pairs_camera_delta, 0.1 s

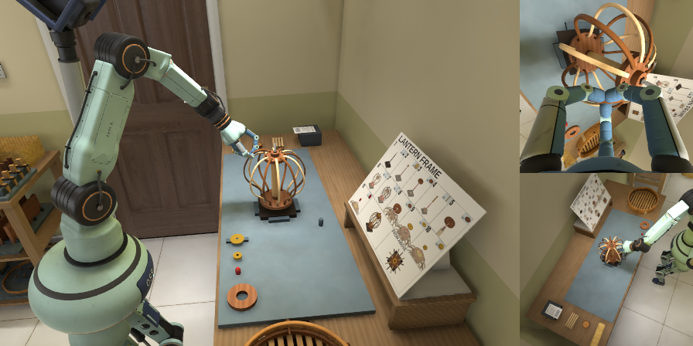R -22 -65 1241, 65 68 35, 66 -27 -70, 4, tips 0 -10 131, 6 1 130, -13 6 133. Base. Camera 851, -5 -85 -52

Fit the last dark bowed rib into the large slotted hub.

position x=+4 y=+7 z=+4 rotation rx=-0.2 ry=-0.8 rz=-0.5 grip=-4 thumb thumb_x=+0 thumb_y=+3 thumb_z=-3 index index_x=-7 index_y=-2 index_z=-4 middle middle_x=+10 middle_y=-6 middle_z=-7 | base forward=+0 left=+0 turn_left=+0.0
